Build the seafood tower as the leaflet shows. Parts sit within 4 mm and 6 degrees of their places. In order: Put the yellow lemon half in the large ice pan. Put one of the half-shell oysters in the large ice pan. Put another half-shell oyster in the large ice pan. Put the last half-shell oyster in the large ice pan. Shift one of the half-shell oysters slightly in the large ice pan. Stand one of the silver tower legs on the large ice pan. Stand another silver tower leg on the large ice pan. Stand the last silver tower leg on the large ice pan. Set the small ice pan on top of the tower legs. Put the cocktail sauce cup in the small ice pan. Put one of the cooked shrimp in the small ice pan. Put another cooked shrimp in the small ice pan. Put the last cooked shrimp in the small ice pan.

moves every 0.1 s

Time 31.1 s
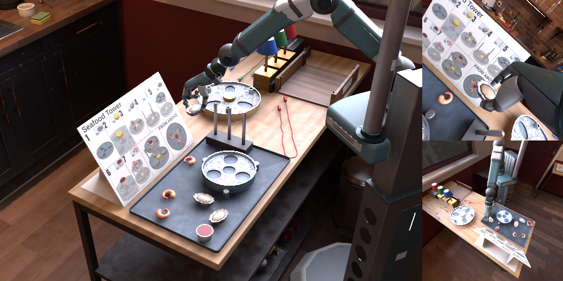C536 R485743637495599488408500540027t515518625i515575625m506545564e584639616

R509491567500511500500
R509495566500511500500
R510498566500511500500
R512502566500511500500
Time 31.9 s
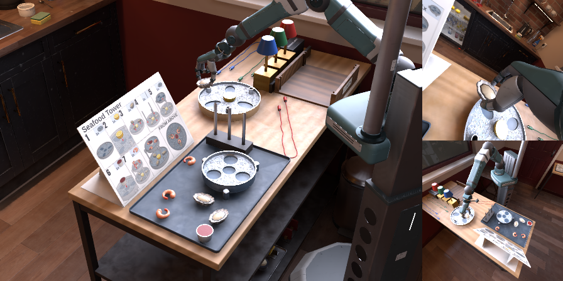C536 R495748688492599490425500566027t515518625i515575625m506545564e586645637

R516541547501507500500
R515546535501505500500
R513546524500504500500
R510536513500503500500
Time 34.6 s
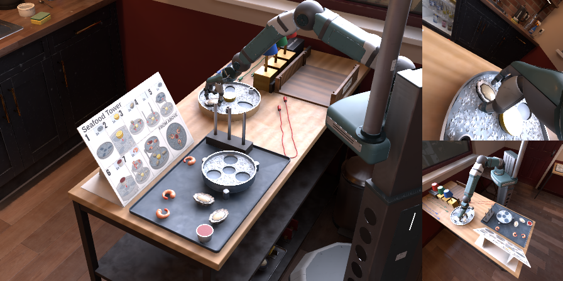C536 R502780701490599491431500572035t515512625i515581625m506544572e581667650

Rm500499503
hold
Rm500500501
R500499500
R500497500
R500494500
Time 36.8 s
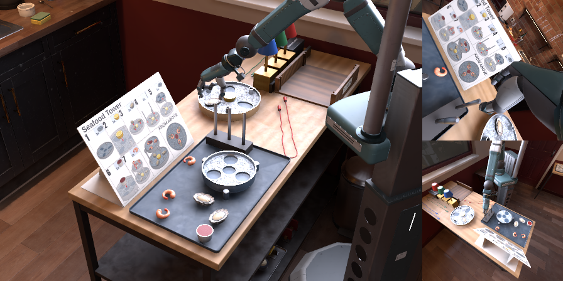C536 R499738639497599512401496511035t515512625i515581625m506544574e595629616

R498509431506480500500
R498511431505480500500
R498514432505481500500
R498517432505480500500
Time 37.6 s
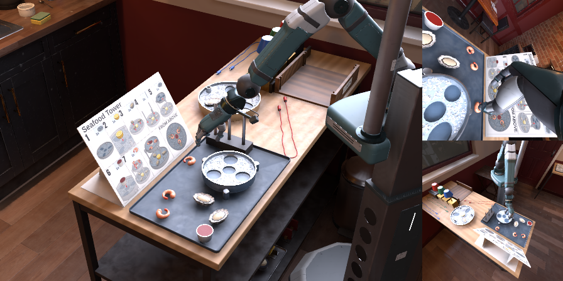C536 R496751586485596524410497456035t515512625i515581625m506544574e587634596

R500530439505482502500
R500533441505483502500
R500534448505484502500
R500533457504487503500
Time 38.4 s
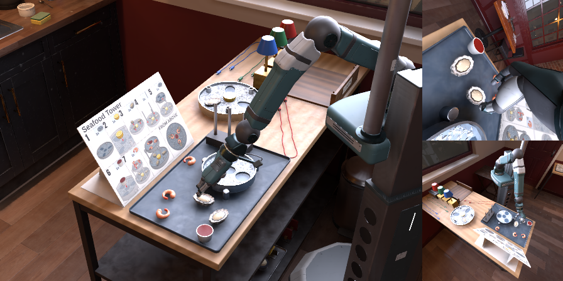C536 R495772555472592527430500429035t515512625i515581625m506544574e577651580

hold
hold
hold
R500500501
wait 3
R499505501
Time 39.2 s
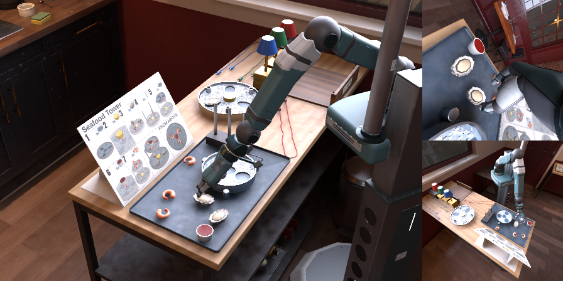C536 R495772555472592527430500428035t515512625i515581625m506544574e577651580

R497511502500501500500
R495520505
R494525506500501500500
R495522505500501500500
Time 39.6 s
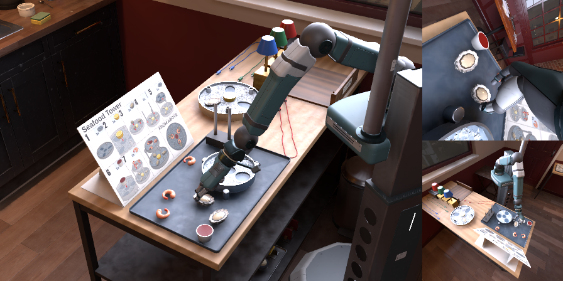C536 R493779556473592528429500429035t515512625i515581625m506544574e573657580

R496515504500501500500
R498507502
R500503501
hold
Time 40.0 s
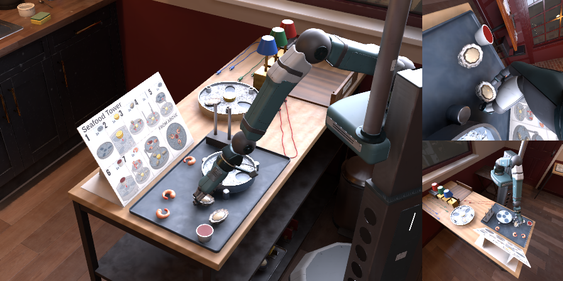C536 R492783557473592528429500430035t515512625i515581625m506544574e572660580

Rt500505500i500495500
hold
Ri500495500
Rt500504500i500495500
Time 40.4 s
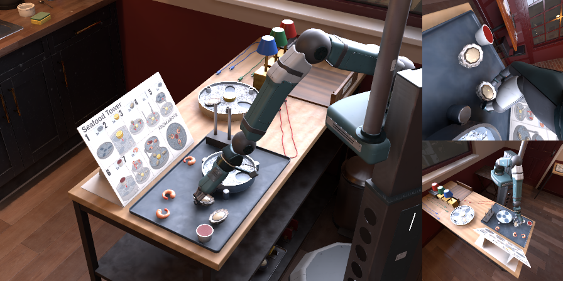C536 R492783557473592528429500430029t515516625i515576625m506544574e572660580

Rt500504500i500495500
Rt500501500i500499500
Rm500500499
hold
Rm500500498
hold
Rt500502500i500498500
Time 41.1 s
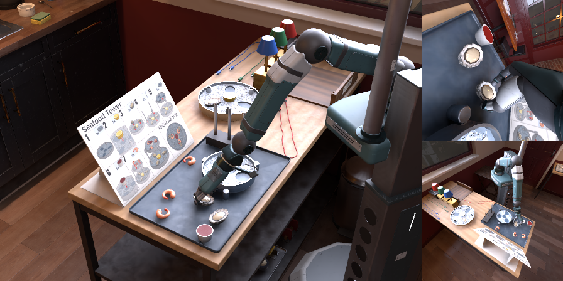C536 R492783557473592528429500430028t515517625i515576626m506544572e572660580

hold
R499500500498503498500
R499500501496506496500
R499500501495508496500
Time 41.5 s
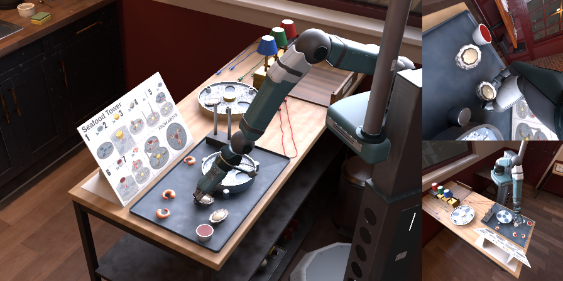C536 R492783558477594526425500434028t515517625i515575626m506544572e571660580

R499500501495507496500
R499500500497505497500
R500500500
hold
hold
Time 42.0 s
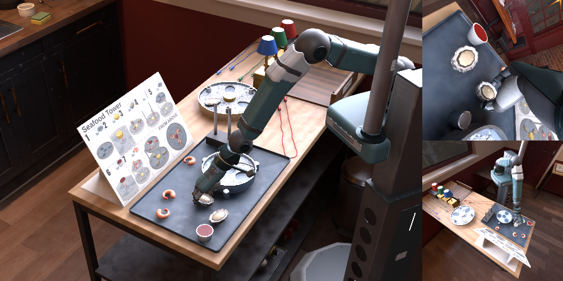C536 R492783557482595524421500438028t514517625i515575626m506544572e571660581

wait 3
Rt501505499i501494499m500500499
R500498500t501507499i501493499m500500497
R500491501t501508499i501492499
R499482502m500500497
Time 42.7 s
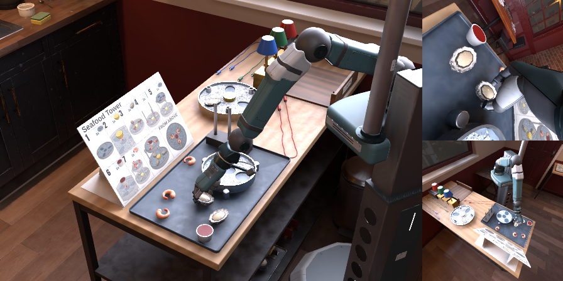C536 R492781558482595524421500438026t515518624i515574625m506544570e572659581

R494471506500501500500m500500497
R488461511500502500500m500500497
R484453521500504500500m500500497
R483450531500506500500
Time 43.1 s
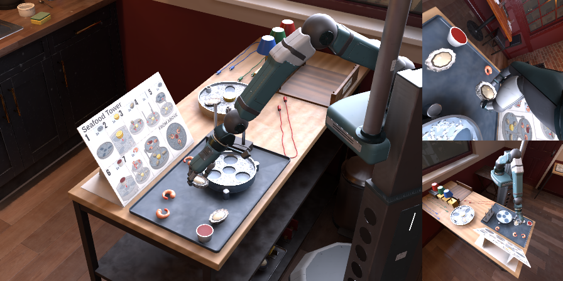C536 R487765564483595525419500441026t515518625i515574625m506544566e576651584

R484453541500508500500
R487459549500509500500
R490467556500510500500
R493474560500511500500
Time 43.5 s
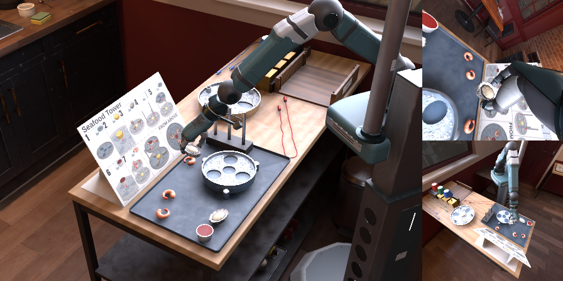C536 R482749584486595526412500453026t515518625i515574625m506544565e580642594

R496480564500511500500
R499485566500511500500
R501491567500511500500
R503495567500511500500
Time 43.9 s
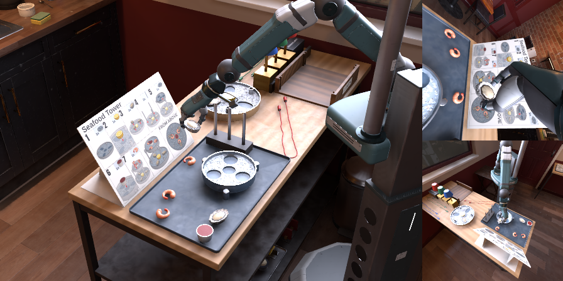C536 R483744610490596528405500467026t515518625i515574625m506544565e583638604

R505498568500511500500
R507500568500512500500
R508503567500512500500
R509506567500511500500
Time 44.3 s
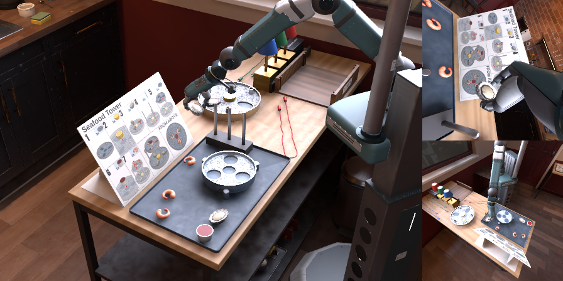C536 R486744637495596529401500484026t515518625i515574625m506544565e584638614

R511508567501511500500
R512509567501511500500
R513510566500511500500
R514511565500511500500
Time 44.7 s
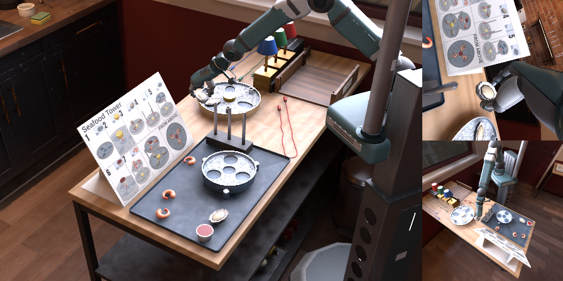C536 R492748663500596530400500500026t515518625i515574625m506544565e584641625

R516513564500511500500
R518515564500511500500
R519516563500511500500
R520517563501511500500
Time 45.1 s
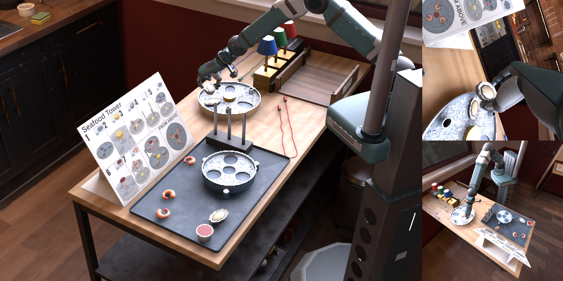C536 R499755688505596529401501516026t515518625i515574625m506544565e585647636

R522518561501510500500
R524519559501510500500
R526521558500510500500
R527522557500510500500
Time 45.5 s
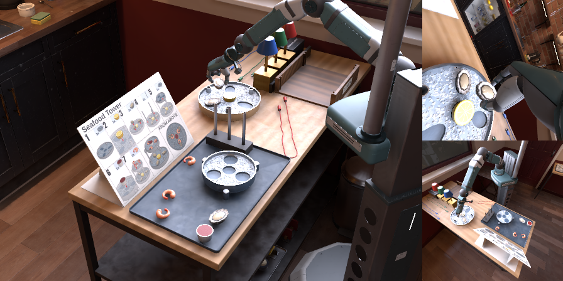C536 R510763712509596528405501530026t515518625i515574625m506544565e586655648

R528521551501509501500
R528519543501508501500
R522514530500506500500
R515509519500504500500
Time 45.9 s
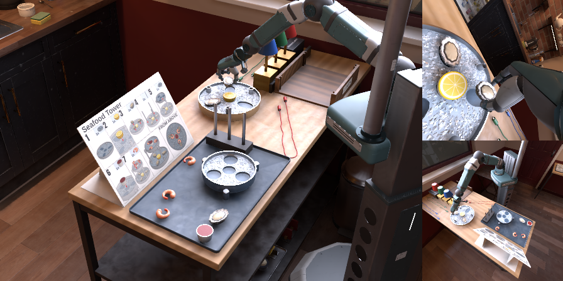C536 R519770727512596527408500539026t515518625i515574625m506544565e589662657

R507504509
hold
hold
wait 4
R501505500
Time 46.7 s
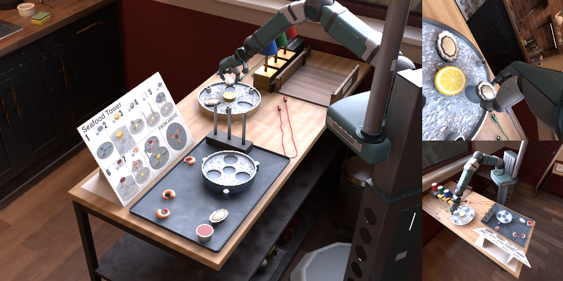C536 R521771729512596527408500540026t515518625i515574625m506544565e590663658

R501511500
R501516500501499500500
R501517501
R501516500
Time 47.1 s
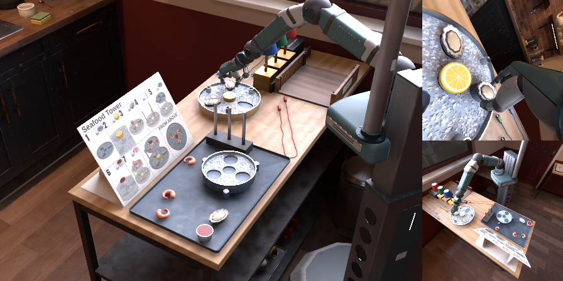C536 R521777729512595528408500539026t515518625i515574625m506544565e589666659

R500512500t500505499i501495499m500501499
Rt500502500i500498500m500500499
R500502500t500499500i500501500m500499500
Rt500497500i500503500m500499501
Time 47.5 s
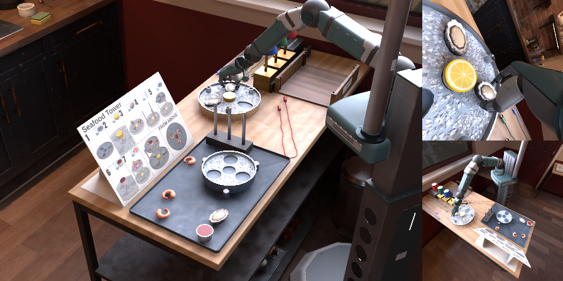C536 R521780729512595528408500539028t515517625i515575626m506544565e588669660

Rt500495500i500505500
Rt500495500i500506500m500500504
Rt500498500i500504500m500500506
Ri500501500m500500506
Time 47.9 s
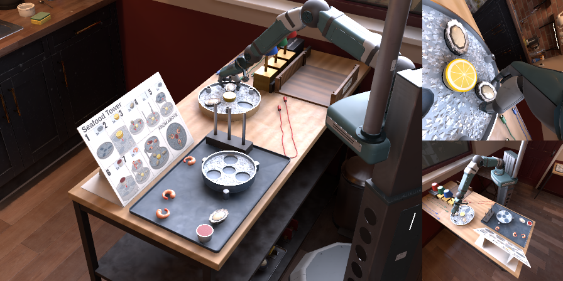C536 R521780729512595528408500539035t515512625i515581626m506543569e588669660

Rm500500505
hold
hold
R501489500m500501501
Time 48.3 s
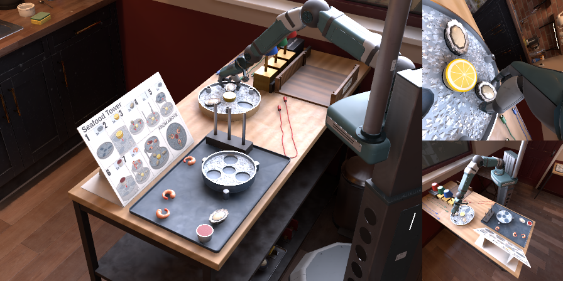C536 R521780729512595528408500539034t515513624i515581626m506543573e588669660

R502477498t501496500i500504500
R509466491498502501500
R516461482497505503500t500497500
R520458470496506504500
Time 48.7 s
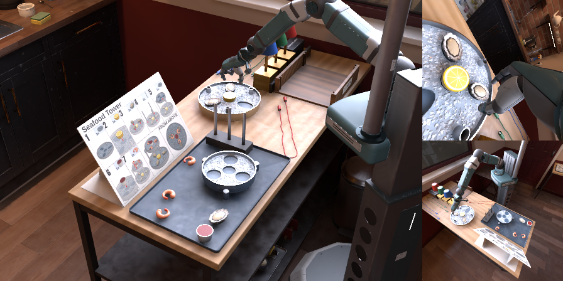C536 R523770726511596527409499541039t516510624i515584626m506544574e592657656

R520459458496505504500
R518463448495503504500
R515468444495502504500
R511474440495501504500
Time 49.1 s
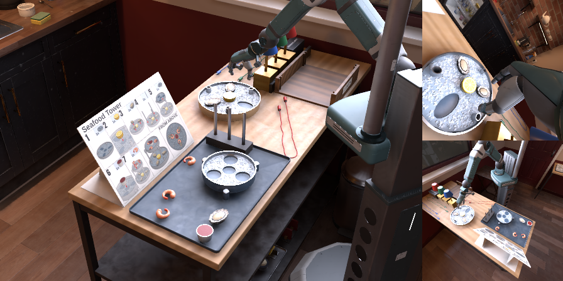C536 R531752705505598520412495547040t515509624i515584626m506544574e600637644

R508478439494500504500
R506482436494499503500
R504484435494498503500
R502487434494497503500
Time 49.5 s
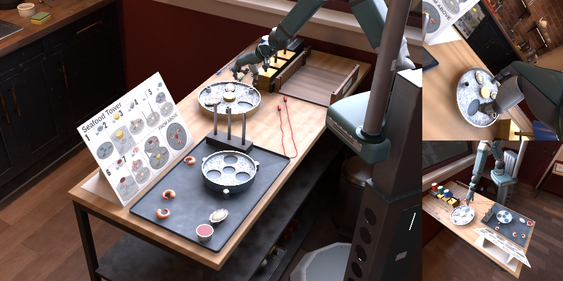C536 R533745680499599513412493546040t515509624i515584626m506544574e606626631

R500489433494496504500
R499492432494495503500
R498493432493494503500
R497495432493494503500
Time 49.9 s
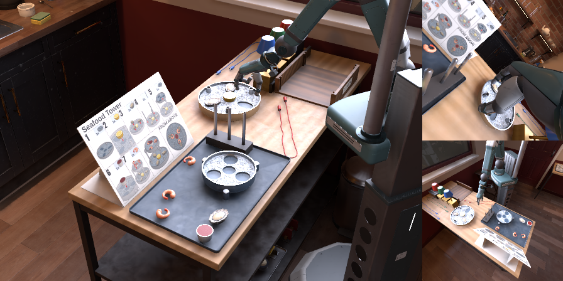C536 R533741653494600506409492541040t515509624i515584626m506544574e611620619

R496497431493493503500
R495499431493492502500
R493500431493492502500
R493502431493492501500
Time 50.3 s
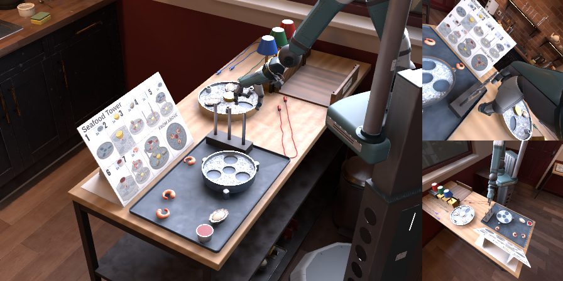C536 R531740627490599496406492532040t515509624i515584626m506544574e613618611

R492504430493492501500
R491506430493492501500
R490507430492492501500
R489509431492492500500
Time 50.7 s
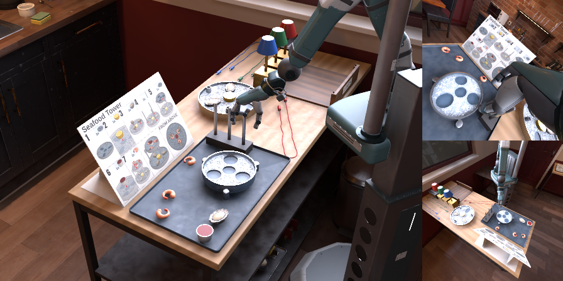C536 R527742600489598485403493522040t515509624i515584626m506544574e609619604

R488511432493493500500
R486515432493493500500
R485517433493494500500
R484521435493495499500
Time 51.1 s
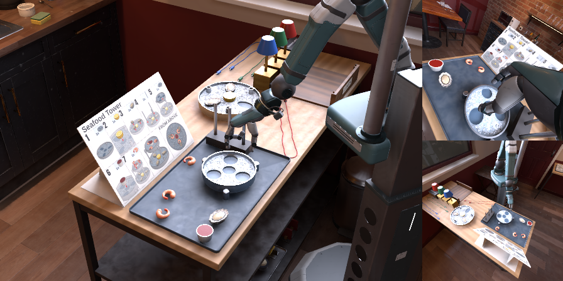C536 R521747574492597475401495513040t515509624i515584626m506544574e600624595

R482524438492496499500
R479530441492498499500
R477534446493499499500
R476538457494501499500
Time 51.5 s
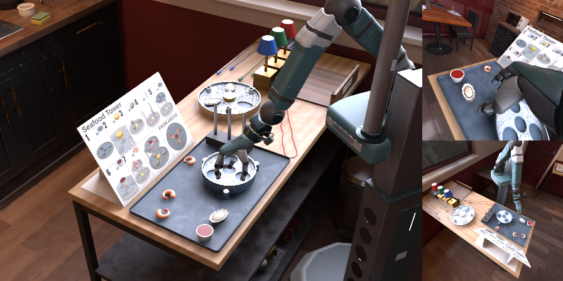C536 R512758550495594466401498510040t515509624i515584626m506544574e588636584

R477538467494502499500
R482531480495503499500
R488521490
R494510497498501500500
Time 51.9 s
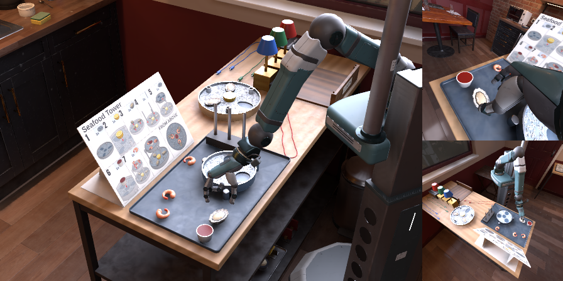C536 R504771541495592460401500513040t515509624i515584626m506544574e579649578

hold
hold
R500500500500500500500
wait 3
R500505499
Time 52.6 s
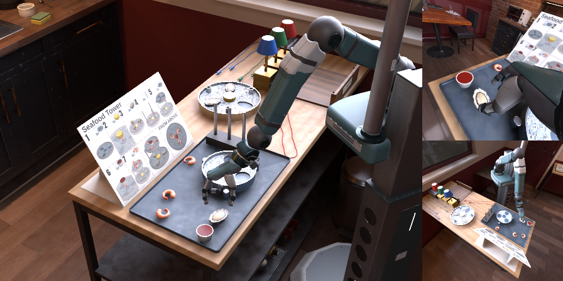C536 R504772541495591460401500513040t515509624i515584626m506544574e579650577

R500511498
R500520496
R500526495499500500500
R500524496
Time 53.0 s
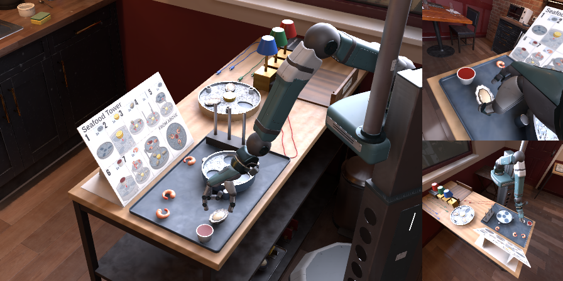C536 R504779539495591459401501513040t515509624i515584626m506544574e576655576

R500516497
R501508499
hold
hold
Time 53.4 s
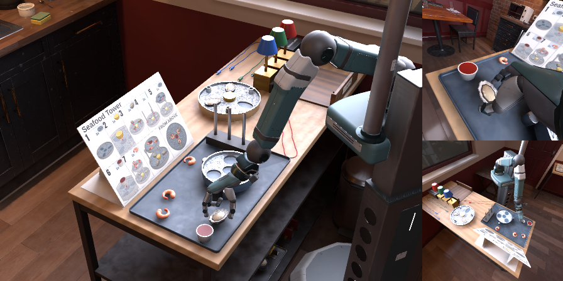C536 R504783539495591459401501513040t515509624i515584626m506544574e574659575

Rt500505500i500496500
hold
Rt500505500i500496500
Rt500504500i500495500
Rt500503500i500495500
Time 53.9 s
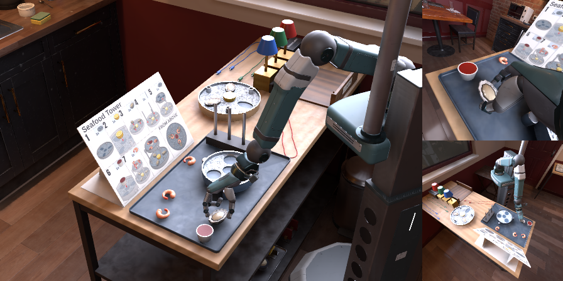C536 R504783539495591459401500513033t515514625i515580626m506544574e574659575

Rt500499500i500499500
Rm500500499
hold
Rt500502500i500498500
Rm500500499
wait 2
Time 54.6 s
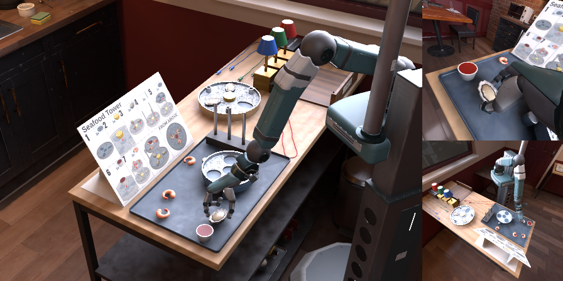C536 R504783539495591459401500513033t515514625i515579626m506544573e574659575

R500500500496504501500
R501501501491508502500
R502502503484513504500
R503503504479516505500
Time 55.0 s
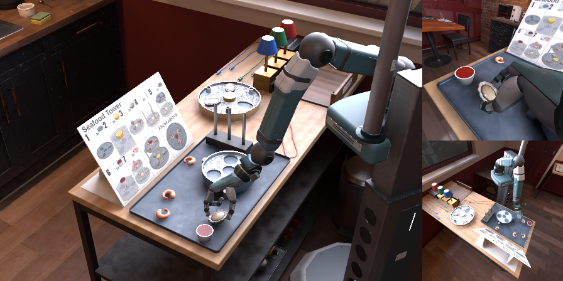C536 R503783539485583446404500527032t515514625i515579626m506544573e573660575

R503503503480514505500
R502502502485510505500
R501501501492505503500
hold
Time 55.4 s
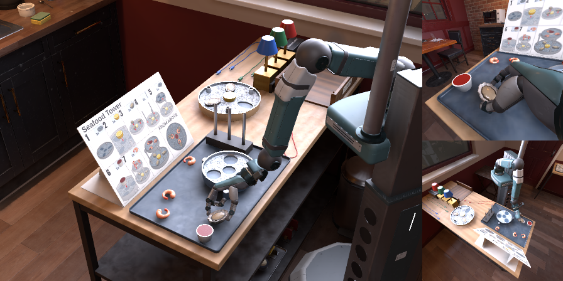C536 R504784539473571435407500538032t515514625i515578626m506544573e571665574

Rt500502500i500498500
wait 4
Rt500505499i500495499m500500499
R501499500t500507499i500493499m500500497
R501491500t501508499i501493499
R500481502i501493499m500500497
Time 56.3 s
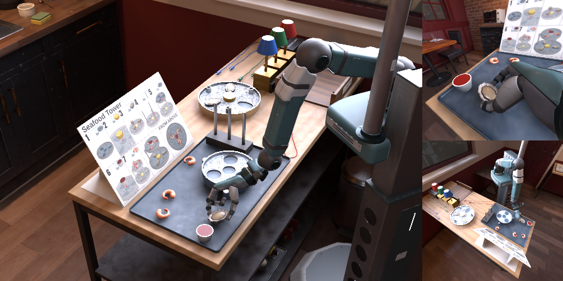C536 R504783539474571435407500538030t515515624i515577625m507544570e572664575

R501469508500501500500t501507499m500500497
R504460516499503500500m500500497
R506453528499505500500m500500497
R508451539500507500500
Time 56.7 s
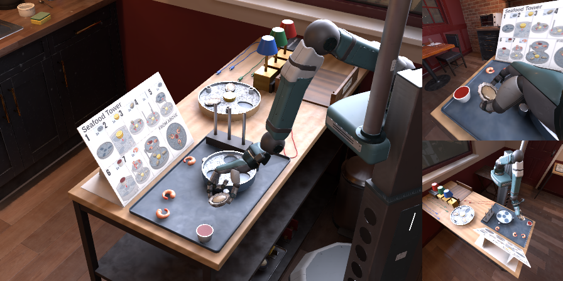C536 R505767545471570435409500542030t515516624i515577625m507544567e577650580

R510454548500508500500
R511460554500509500500
R512466558500511500500m500501499
R512470560500512500500
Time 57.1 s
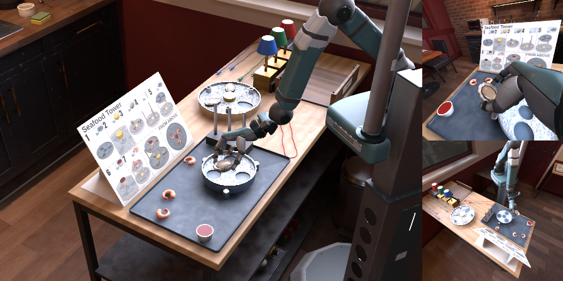C536 R510750566462570440415500553030t515516624i515577625m507544565e588634591

R512474562500513500500
R513477564500513500500
R513480565500514500500
R513483567501515500500
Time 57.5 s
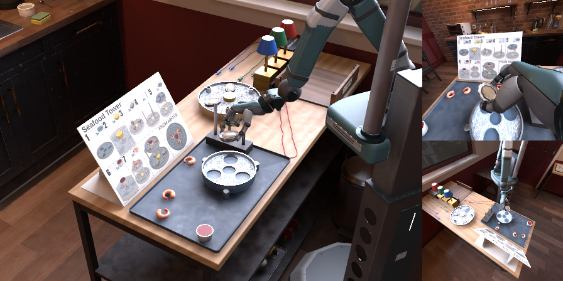C536 R515740592452570447427500568030t515516624i515577625m507545565e598625602

R513486568501515500500
R513489569501515500500
R513492569500516500500
R513494570500516500500
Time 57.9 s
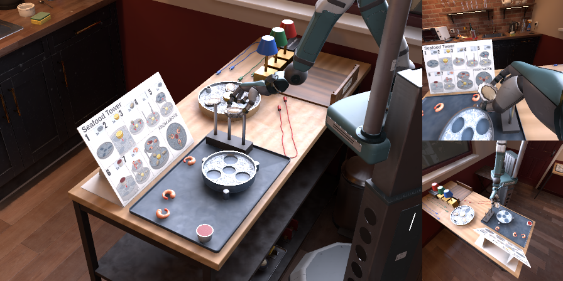C536 R520736615443570457440500580030t515516624i515577625m507545565e606621611

R513498570500516500500
R514501570500516500500
R514504570500516500500
R514507570501515500500
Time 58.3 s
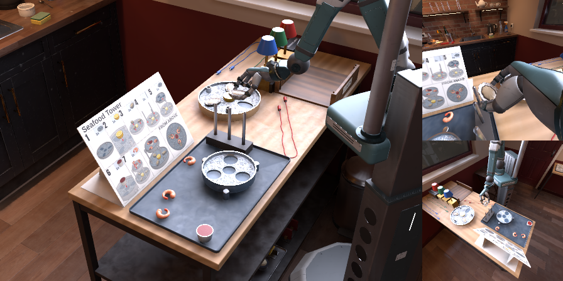C536 R526735646434570472462501593030t515516624i515577625m507545565e608621619

R514513569501515500500
R514518569500515500500
R513524567500514500500
R513530564501513500500
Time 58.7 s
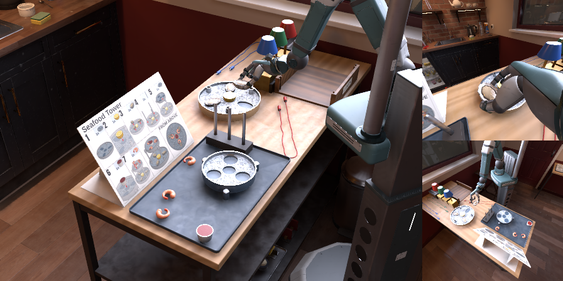C536 R531742672429570486481501598030t515516624i515577625m507545565e605627631

R513538559501511500500
R512545553500510500500
R509551542500508500500
R507551531501505500500
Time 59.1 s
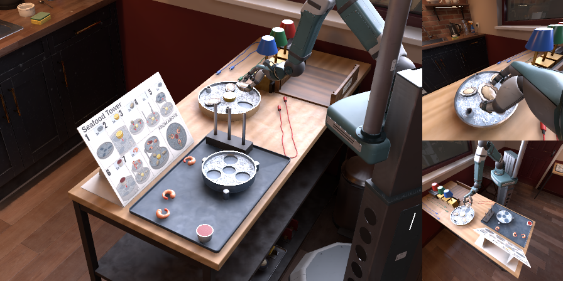C536 R535759693428569495494501600030t515516624i515577625m507545565e598641647

R506541519501503500500
R504527510
R503513505500501500500
hold
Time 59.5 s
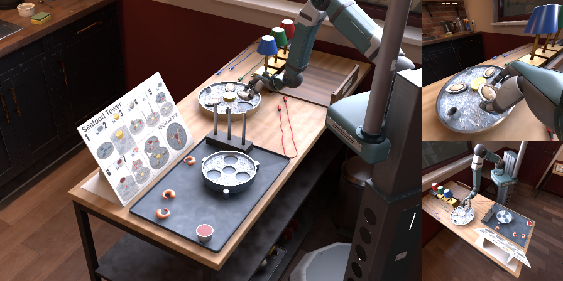C536 R537771698428570498497500600030t515516624i515577625m507545565e594652654

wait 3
R500500500
hold
hold
R500505500
R500511501500500499500
